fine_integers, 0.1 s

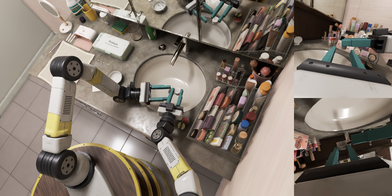R 686 162 923, 74 62 -26, -65 76 0, 33. L 650 197 897, 79 -62 0, -62 -79 0, 52. Camera 531 -258 1937, 2 44 -90, 80 -54 -25
68554,16235,92341,-6434,17495,4878,3328,65011,19705,89655,18363,-6367,18431,5206

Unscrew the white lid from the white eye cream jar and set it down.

68201,16102,92537,-6444,17458,4906,132,65267,19529,89632,18425,-6283,18475,5206
